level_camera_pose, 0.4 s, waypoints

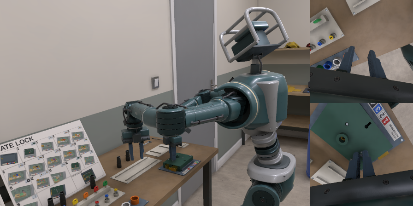R 60 545 1240, -1 100 -1, 44 0 -90, 8. L -101 448 1045, 0 100 1, 97 0 26, 30. Base. Camera 595, -1 21 98, 100 5 0
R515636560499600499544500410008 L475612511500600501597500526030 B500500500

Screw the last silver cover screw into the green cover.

R515637560499600499544500410005
